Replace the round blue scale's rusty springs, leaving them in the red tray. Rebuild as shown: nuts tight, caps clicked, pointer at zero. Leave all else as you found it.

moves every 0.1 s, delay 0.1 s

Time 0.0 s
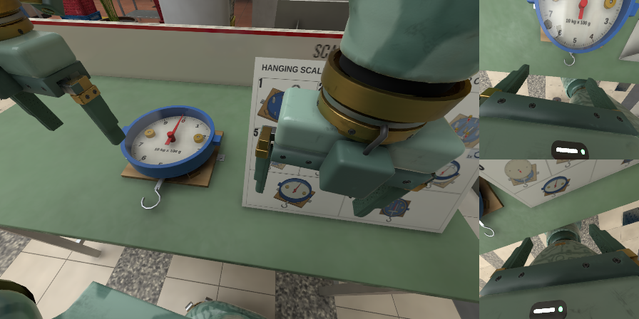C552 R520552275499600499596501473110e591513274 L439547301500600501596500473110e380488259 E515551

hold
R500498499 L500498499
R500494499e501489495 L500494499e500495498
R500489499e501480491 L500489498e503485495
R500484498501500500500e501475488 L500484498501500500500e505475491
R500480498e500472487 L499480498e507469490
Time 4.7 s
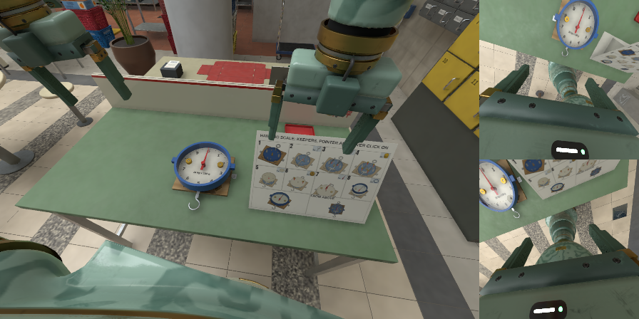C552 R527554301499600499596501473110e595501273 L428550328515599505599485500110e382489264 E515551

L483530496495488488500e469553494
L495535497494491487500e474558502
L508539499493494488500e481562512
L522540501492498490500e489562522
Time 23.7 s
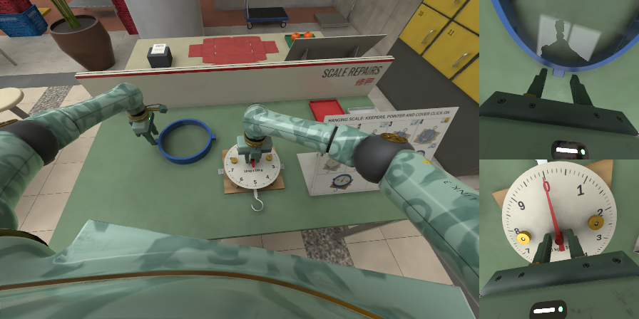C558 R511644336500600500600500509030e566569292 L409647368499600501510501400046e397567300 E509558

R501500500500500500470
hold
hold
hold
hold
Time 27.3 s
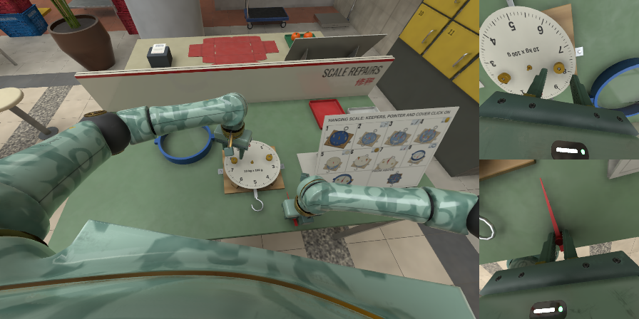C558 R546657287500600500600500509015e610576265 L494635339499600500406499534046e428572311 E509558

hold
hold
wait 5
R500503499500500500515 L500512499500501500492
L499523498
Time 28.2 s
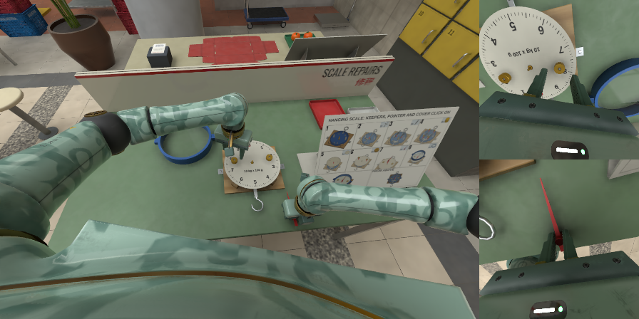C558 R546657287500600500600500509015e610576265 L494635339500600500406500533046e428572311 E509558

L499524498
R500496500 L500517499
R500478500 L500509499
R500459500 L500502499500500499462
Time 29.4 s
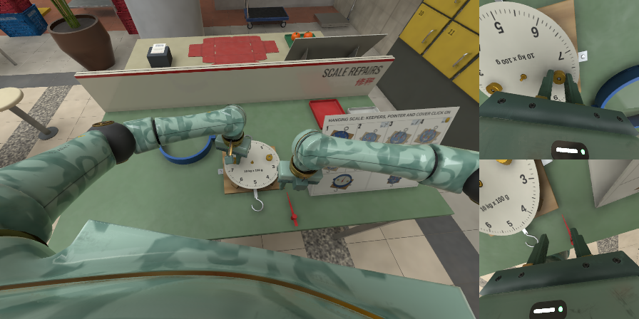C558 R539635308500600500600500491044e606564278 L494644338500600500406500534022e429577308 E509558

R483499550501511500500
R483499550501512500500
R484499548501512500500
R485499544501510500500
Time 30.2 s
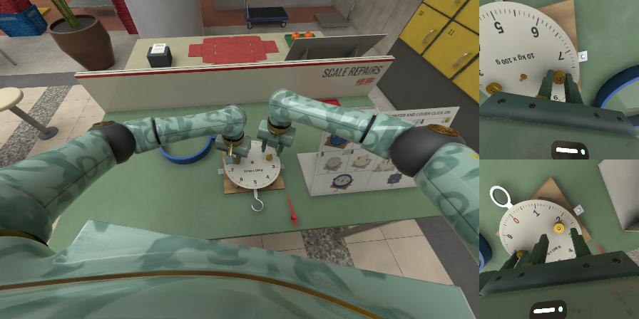C558 R528635340499600499594500466044e580563292 L494644338500600500406500534022e429577309 E509558

R500500500
R500500500500500500500
hold
hold
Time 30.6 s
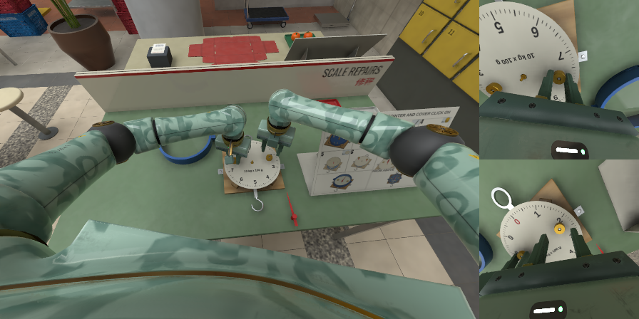C558 R528635341500600500594500466044e580564292 L494644338500600500406500534022e429577309 E509558

hold
R501512500500500500494
R501525500
R500526499
R500518500
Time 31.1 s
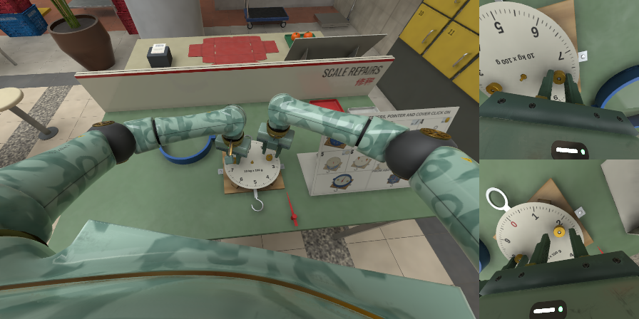C558 R528640341500600500594500466038e579566291 L494644338500600500406500534022e429577309 E509558

R500509500
hold
hold
R500500499500500499462
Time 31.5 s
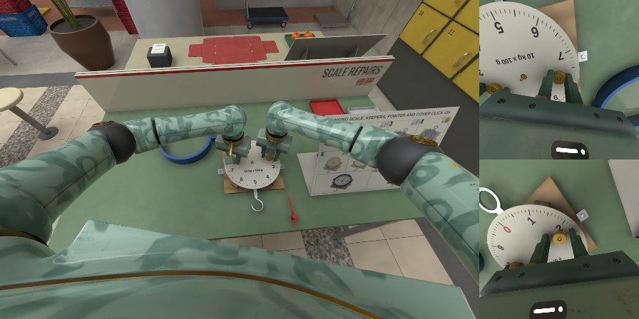C558 R528645341500600500594500466038e577569290 L494644338500600500406500534022e429577309 E509558

hold
R500499500
hold
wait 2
R500499500500475500500 L500499500500475500500
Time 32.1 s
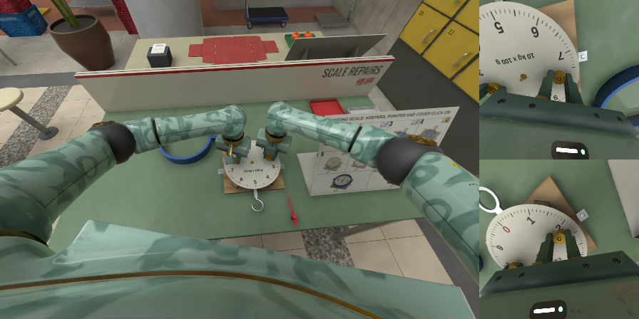C558 R528645340500600500594500466022e577569291 L494644338500600500406500534022e429577309 E509558

R500499500500450500500 L500499500500450500500
R500499500500439500500 L500499500500439500500
R501499500500439500500 L500499500500439500500
R501499500500439500500 L500499500500439500500
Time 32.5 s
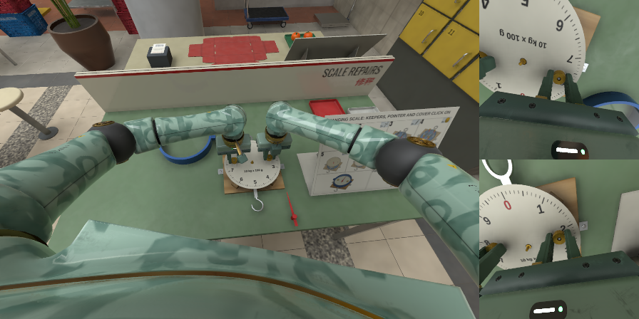C558 R528645340500600500598500522022e577570290 L494644338500600500402500478022e429577309 E509558

R502499500500439499500e501498500 L499499500500438500500
R502499500501438499500 L499499499499438500500
R502499501501439499500 L499499499499439500500
R502499501501439499500 L499499499499439500500
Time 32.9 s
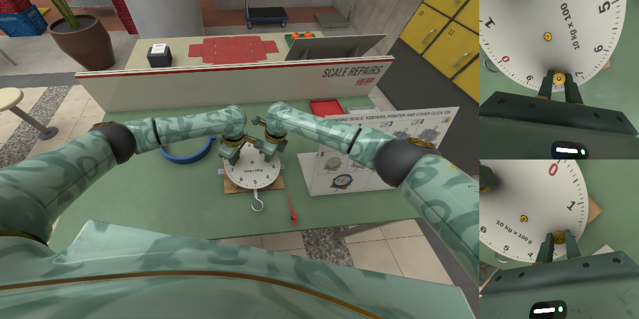C558 R528645340499600500533500594022e577570290 L494644338500600500467500406022e429577308 E509558

R503499501501439499500 L499499499499439500500
R503499502501439499500 L499499499499439500500
R503499502501439499500 L499499498499438501500
R502499502501439499500 L499499498499438501500
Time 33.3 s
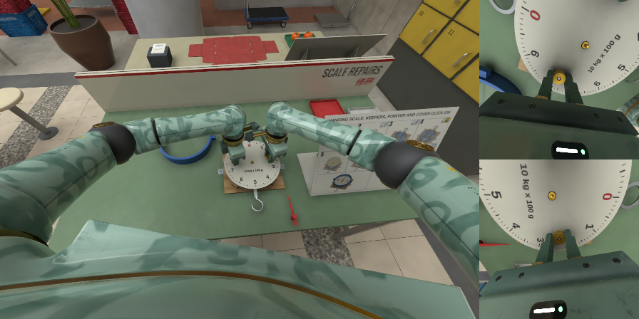C558 R528645340499600499457500590022e577571289 L494644338501600501543500410022e429577308 E509558

R502499503502438499500 L499499498499439500500
R502499503502439499500e501498501 L499499498499440500500
R502499503502439499500 L500499498499439500500
R501499503501439500500 L500499497499439499500
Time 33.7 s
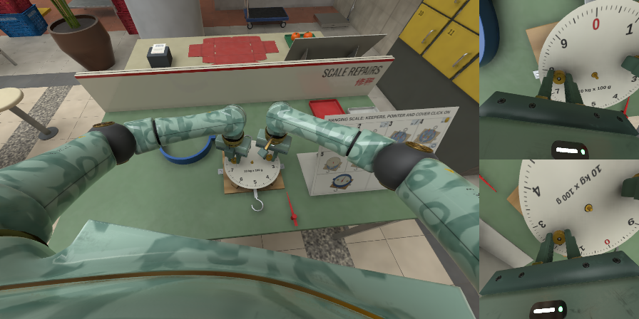C558 R528645340500600499403500523022e576572289 L494644339500600501597501477022e429577309 E509558

R501499503501442500516 L500499497499442499516
R501499503502464500500 L500499497498464499500
R500499501501486500500 L500499498499486499500
hold
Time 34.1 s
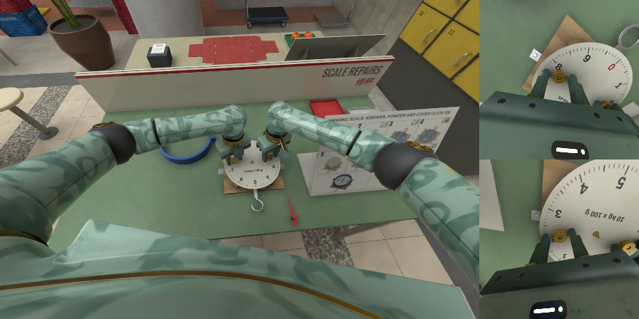C558 R528645340500600500413500450038e577572289 L494644338500600500587500550038e429577308 E509558

R499499499500504500500 L500500499500504500500
R499500500500525500500 L500500500500525500500
R500500500500548500500 L500500500500548500500
R500500499500560501500 L500499499500560500500
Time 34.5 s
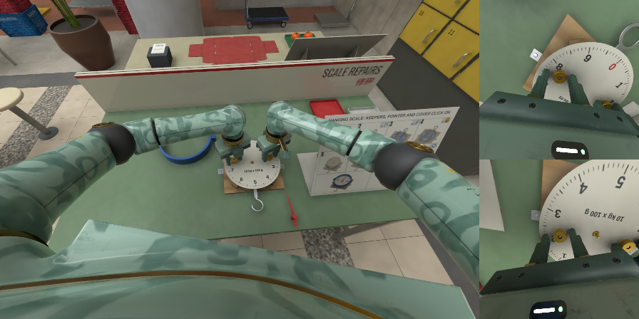C558 R528645341500600500408500461038e576572289 L494644338500600500592500540038e429577308 E509558

R500499499500561501500e502497501 L500499499500561500500
R500499499500561500500 L500500500501561500500
R500499500500561500500 L500500500501561500500
R500500499500561500500 L500500499500561500500
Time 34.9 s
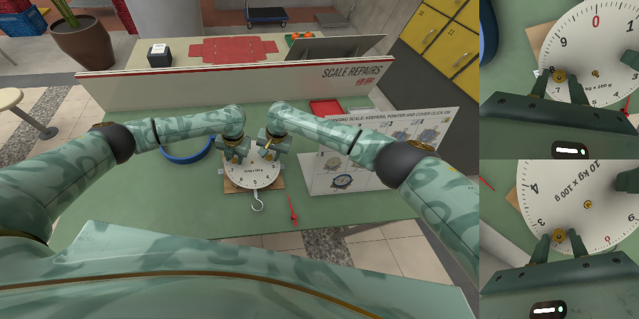C558 R528645341500600500411500546038e577571289 L494644338500600500589500455038e429577308 E509558

R500500500500561500500 L500499499500561500500
R500500500500561500500 L500499500501561500500
R500499499500561501500e501497502 L500499500501561500500
R500499499500561501500 L500500500500561500500
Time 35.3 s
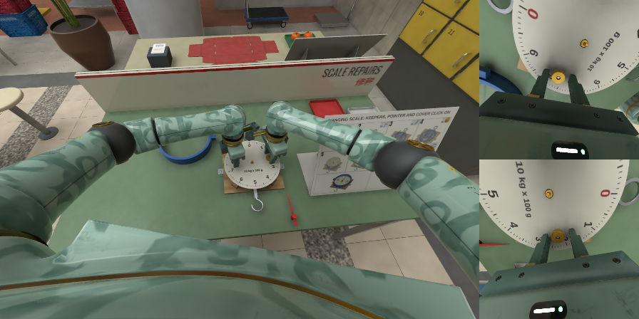C558 R528645341500600500480500598038e576571289 L494644338500600500520500402038e429577308 E509558

R500499500500561500500 L500500499500561500500
R500500500500561500500 L500499499500562500500
R500500499500562501500 L500499500501562500500
R500500499500561501500 L500500500501561499500
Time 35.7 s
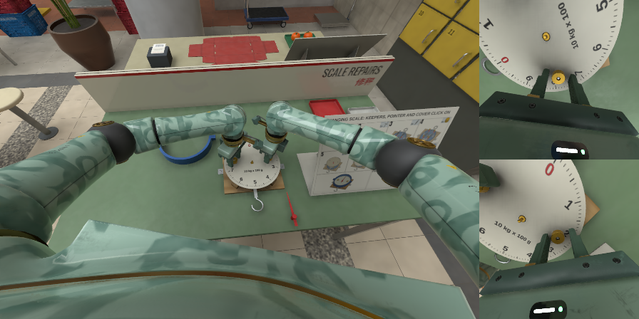C558 R528645341500600500564499577038e577570290 L494644338500600500436500423038e429577309 E509558

R500499499500561501500e500496502 L500500499500561500500
R499499500500561500500 L500499500500561500500
R500499500500557501462 L500499500500557500462
R500500499500537501500 L500500499500536499500
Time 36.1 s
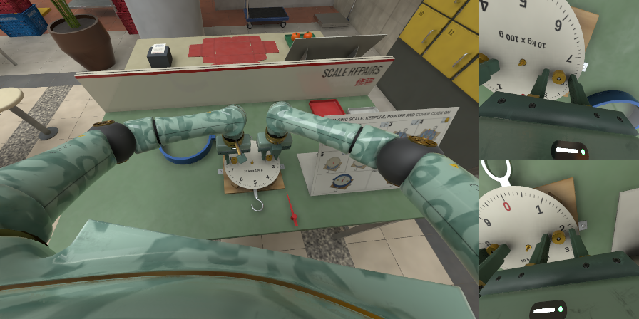C558 R528645341500600500600500498038e577569290 L494644338500600500400500502038e429577309 E509558

L500500499501514500500
hold
R500499499500496500500 L500500499500496500500
R500499499500475500500 L500499499500475500500
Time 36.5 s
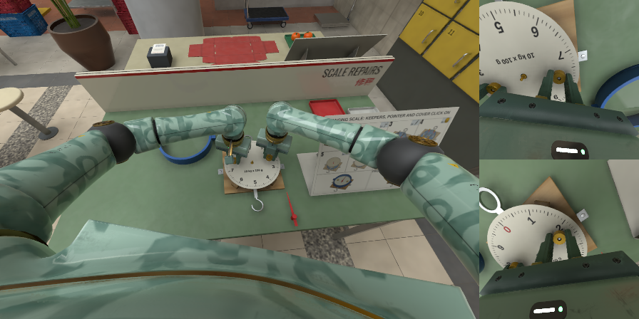C558 R528645341500600500594500466023e577569290 L494644338500600500406500534022e429577309 E509558

R500499499500452499500 L500499499500452500500
R500499499500441499500 L500499499500441500500
R501499499500439499500 L500499499499439500500
R501499499500439499500 L500499499499439500500
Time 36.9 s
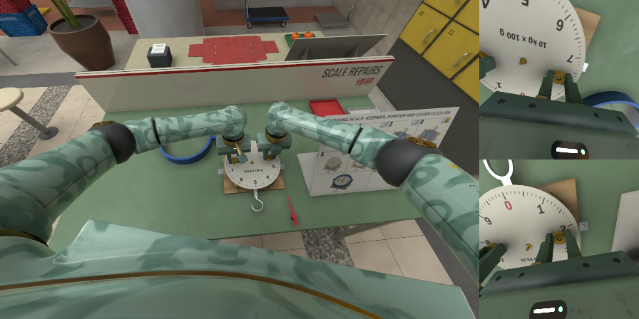C558 R528645340500600500598500522023e577570290 L494644338500600500403500478022e429577308 E509558

R502499500500439499500e500499501 L500499499500439500500
R502499500500439499500 L499499499500439500500
R503499500501438499500 L499499499499439500500
R503499501501438499500 L499499499499438500500
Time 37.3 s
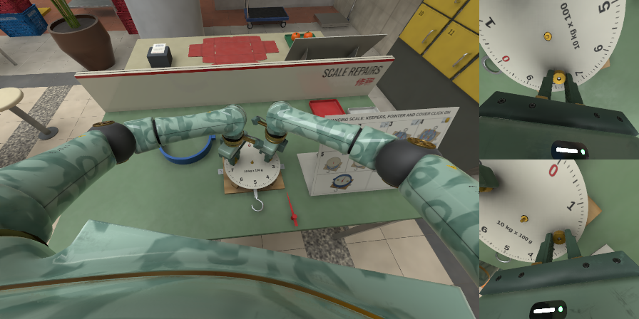C558 R528645340499600500544501590023e577570290 L494644338500600500456500410022e429577308 E509558

R502499501501439499500 L499499499499438500500
R502499502501439499500 L499499499499439500500
R502499502501439499500 L499499498499440500500
R502499502501438499500 L499499498499439500500
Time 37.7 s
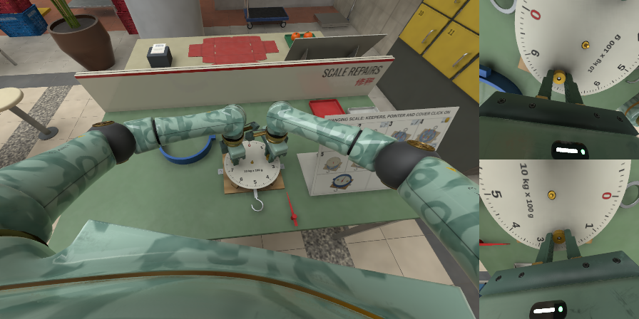C558 R528645340499600499457500590022e577571289 L494644338500600501543500410022e429577309 E509558

R502499502502439499500e500498502 L500499498499439500500
R502499502502439499500 L500499498499439500500
R501499502502439499500 L500499498499439500500
R501499502501439499500 L500499498499439499500
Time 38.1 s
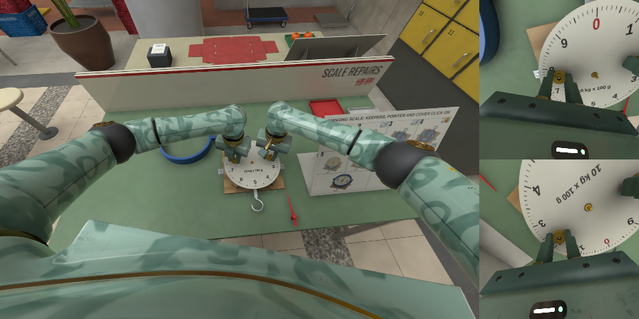C558 R528645340500600499403500523022e577571289 L494644339500600501597501478022e429577309 E509558

R501499502501443499516 L500499498499443499516
R501499502501464500500 L500500498499464499500
R500500502501486500500
L500499500500498500500
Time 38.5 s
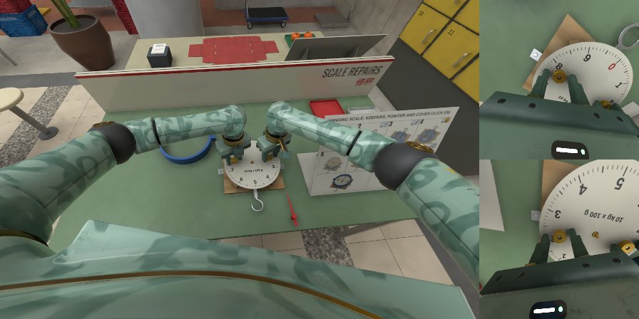C558 R528645340500600500413500450038e577572289 L494644338500600500587500550038e429577308 E509558

hold
R500499499
L500500499
hold
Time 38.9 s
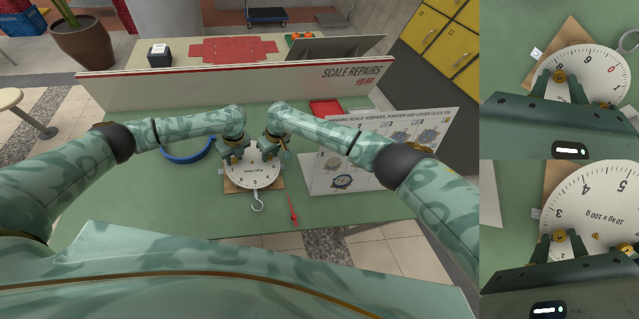C558 R528645340500600500414500449038e577572289 L494644338500600500586500552038e429577308 E509558

hold
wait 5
R499499499500525500500 L500499500500525500500
R500499499500549500500 L500499500500550500500
R500499500500560501500 L500500500500560500500
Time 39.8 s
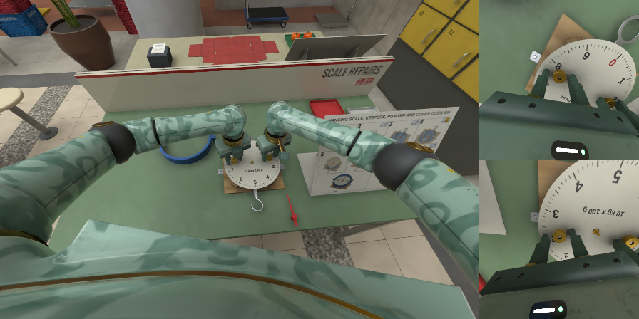C558 R528645340500600500404500471038e577572289 L494644338500600500596500530038e429577308 E509558

R500499500500561501500e501496502 L500500499500560500500
R500500499500561500500 L500500499500561500500
R500499500500561500500 L500499500500561500500
R500500499500561501500 L500499500500561500500
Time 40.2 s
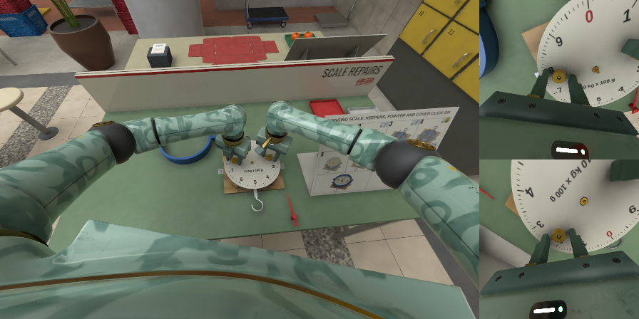C558 R528645340500600500417500556038e577571290 L494644338500600500583500444038e429577309 E509558

R500500500500561501500 L500499499501561499500
R500500499500561500500 L500500499501561499500
R499499499500561500500 L500500500500561500500
R500499500500561500500e500496502 L500500500500561500500
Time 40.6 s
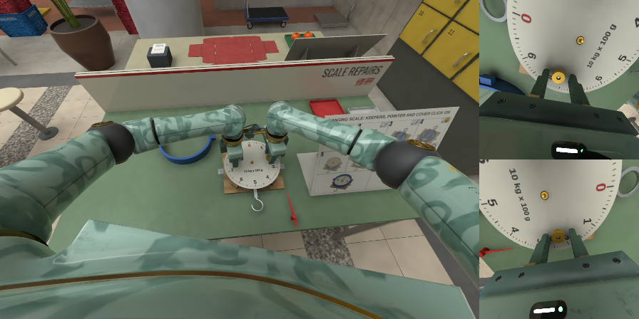C558 R528645340500600500492500600038e577571289 L494644338500600500509500400038e429577308 E509558

R501499500500561501500 L500499500501561500500
R500499500500561501500 L500499499501561500500
R500499499500561501500 L500499499501561500500
R500500499500561501500 L500500499500561500500
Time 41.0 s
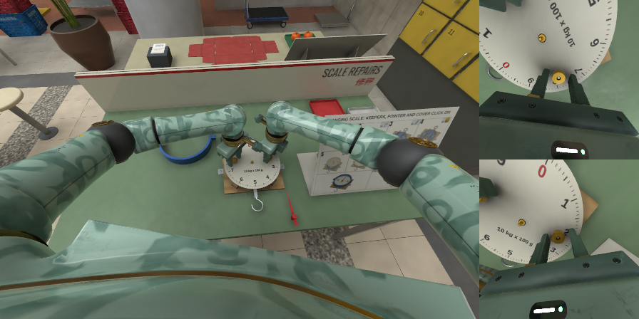C558 R528644341500600500572500569038e577570290 L494644338500600500428500430038e429577309 E509558

R500500500500562501500 L500500500500562500500
R500500500499561500500e499494502 L500500500500562500500
R500499499499557500462 L500499500501557499462
R500499499500536500500 L500499499501536499500
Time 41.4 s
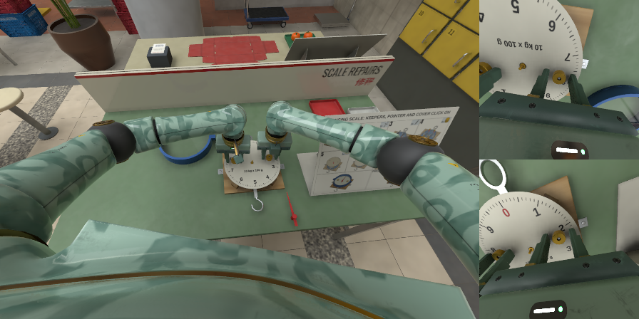C558 R528645341500600500599500487038e577569290 L494644338500600500401500513038e429577309 E509558

R500499499500514500500 L500500499500514500500
L500500499
R500499500500496500500 L500500499500495500500
R500499500500475500500 L500500499500475500500
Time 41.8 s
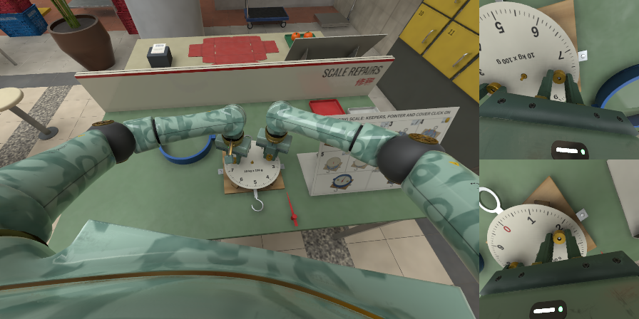C558 R528645340500600500594500466023e577568291 L494644338500600500406500534023e429577309 E509558

R500499500500452500500 L500500499500453500500
R500499500500441500500 L500500499500441500500
R500499500500440500500 L500500499499439500500
R501499500500439500500 L500500499499438500500
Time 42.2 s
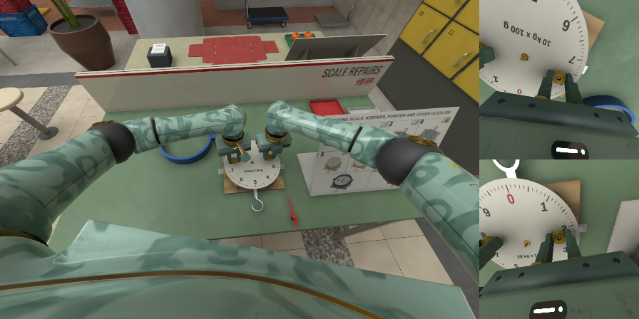C558 R528645340500600500590500543023e577570290 L494644338500600500410500456023e429577309 E509558

R501499500501439499500 L500500499499439500500
R502499500501438499500 L499500499499439501500
R502499500500439499500 L499500499499439501500
R501499501500439499500e500499500 L499500499499439500500
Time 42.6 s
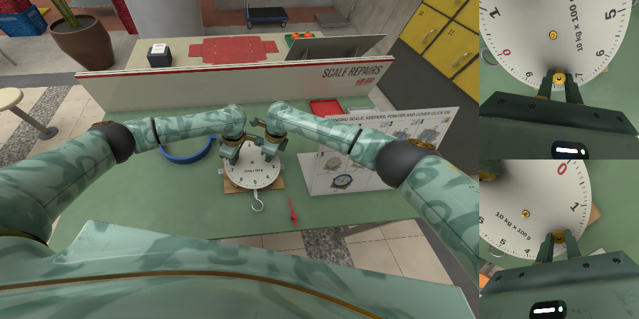C558 R528645340500600500533500594023e577570290 L494644338500600500467500406023e429577309 E509558

R501499501501439499500 L499500499499439500500
R501499501501439499500 L499500499499439500500
R501499501501439499500 L500500498499439500500
R501499502501439499500 L500500498499439500500
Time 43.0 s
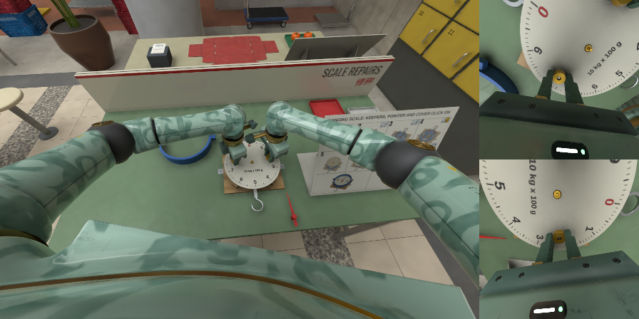C558 R528644340500600500447500585022e577571290 L494644338500600501553500415023e429577309 E509558

R501499502501439499500 L500500498499439500500
R501499502501439499500 L500500498498439500500
R501499502501440499500 L500500498498439500500
R501499502501439499500e500498501 L500500499499438500500
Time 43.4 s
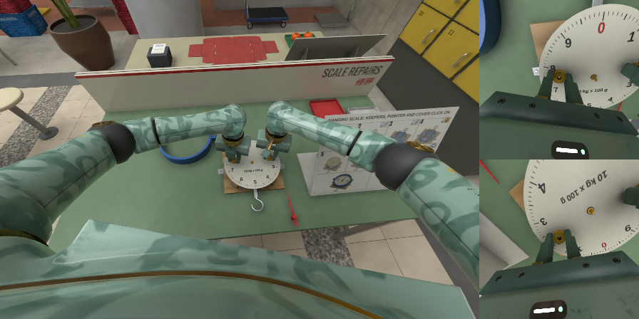C558 R528644340500600499401500512022e577572289 L494644338500600500599500489022e429577309 E509558

R500499502501443500516 L500500499500444500516
R500499502501463500500 L500500499500464500500
R500499502501486500500 L500499500500486500500
hold
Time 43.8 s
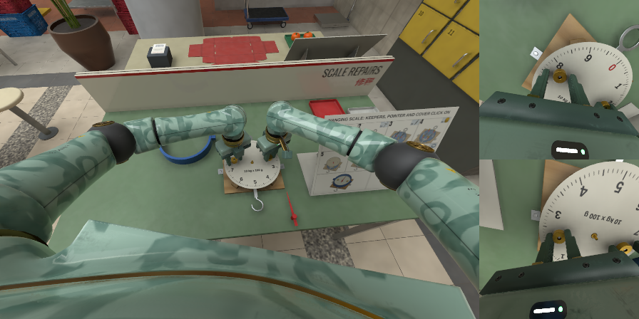C558 R528644340500600499414499449022e577572289 L494644338500600500586500551038e429577309 E509558

hold
hold
hold
hold
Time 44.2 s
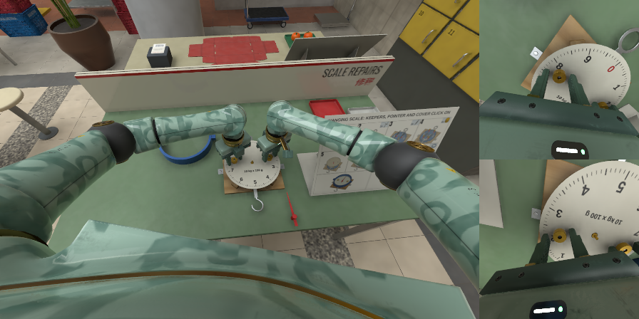C558 R528644340500600500414500448038e577572289 L494644338500600500585500552038e429577308 E509558

R500500499500504500500 L500500499500504500500
R500500500500525500500 L500500499500525500500
R500500500500548500500 L500500500500547500500
R500499500500559500500 L500499500500559500500
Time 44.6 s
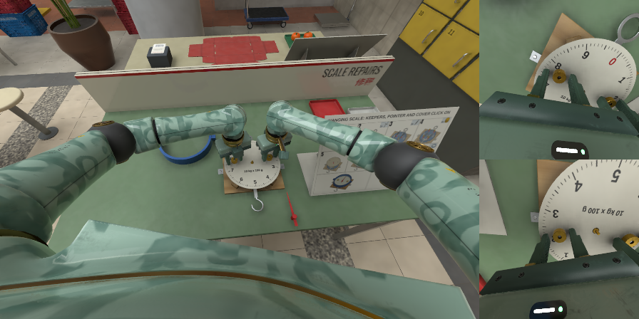C558 R528645340500600500404500470038e577572289 L494644338500600500595500530038e429577309 E509558

R500499499500561500500 L500499500500561500500
R500499499500561500500e501496502 L500500499500561500500
R500500499500561500500 L500500499500561500500
R500500500500561500500 L500499499500562499500
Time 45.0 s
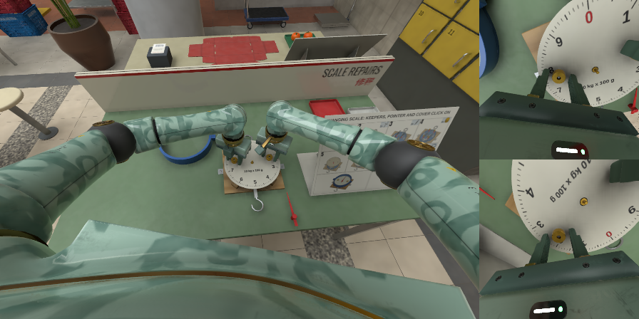C558 R528644341500600500417500556038e577571289 L494644338500600500583500445038e429577309 E509558

R500500499500561501500 L500499500500561499500
R500499499500561501500 L499500500501561500500
R500499499500561500500 L500500499501561500500
R500500500500561500500 L500500499501561500500
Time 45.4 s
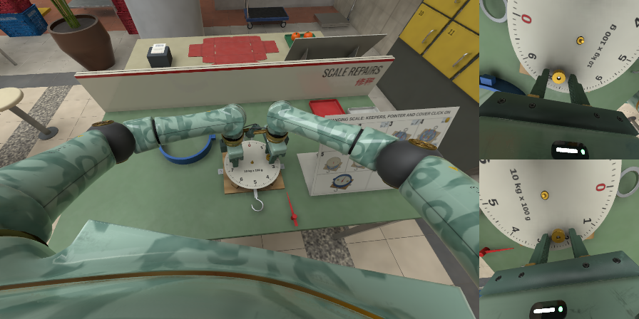C558 R528644340500600500492500600038e577571290 L494644338500600500508500400038e429577309 E509558

R499500500500561500500 L500499500500561500500
R500500499500561501500e500496502 L500499500500561500500
R500499499500561501500 L500499500501561500500
R501499500500561500500 L500500499501561500500
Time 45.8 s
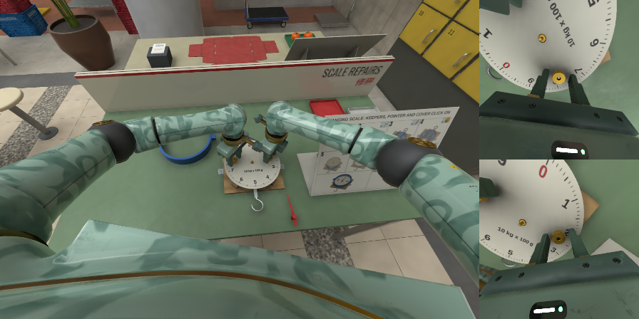C558 R528645340500600500580500560038e577569290 L494644338500600500420500440038e429577309 E509558

R500499500500561500500 L499500499500561500500
R499499500500561501500 L500500500500561500500
R500500499500557501462 L500499500500557499462
R500500499500537500500 L500499499500536499500
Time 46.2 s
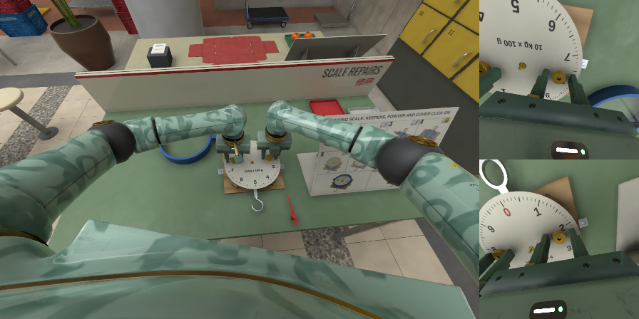C558 R528644340500600500599500487038e577569290 L494644338500600500401500513037e429577309 E509558

R500500499500514500500 L500499500500514500500
hold
hold
hold
R500499499500475500500 L500499499501475500500
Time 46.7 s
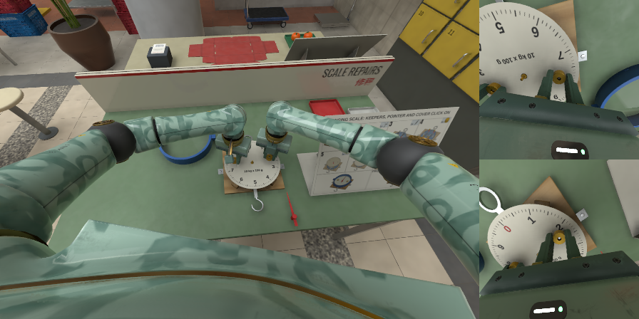C558 R528645340500600500594500466022e577569290 L494644338500600499406500534023e429577309 E509558

R500499500500450500500 L500499499500450500500
R500499499500439500500e500499501 L500499499500439500500
R500499499500439499500 L500499500500439500500
R501499499500439499500 L500499500500439500500
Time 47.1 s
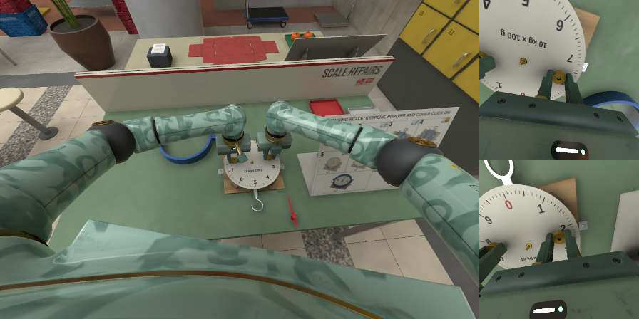C558 R528645340500600500598500522022e577569290 L494644338500600500403500478023e429577309 E509558

R501499500500439499500 L499499499500439500500
R502499500500439499500 L499499499500439500500
R502499500501439499500 L499499499499439500500
R502499500501439499500 L499499499499438500500
